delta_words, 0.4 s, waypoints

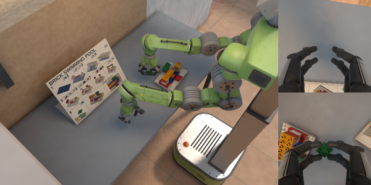R 62 1156 934, 0 100 0, -100 0 9, 11, tips 19 -14 129, 18 13 129, -18 13 129, -18 -15 129. L -48 1181 652, 0 100 0, -57 0 -82, 39, tips 19 27 147, 18 -28 146, -18 -27 146, -18 27 146. Base. Camera 1249, 0 82 57, 100 0 0

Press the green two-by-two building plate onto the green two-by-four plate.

R right 75 up 4 away 67 ccw 12 close 11t500506497i500490495m500491495r500510495 L right 1 near 1 tipaway 0 open 1i500500500m500500500r500500500 B500501500
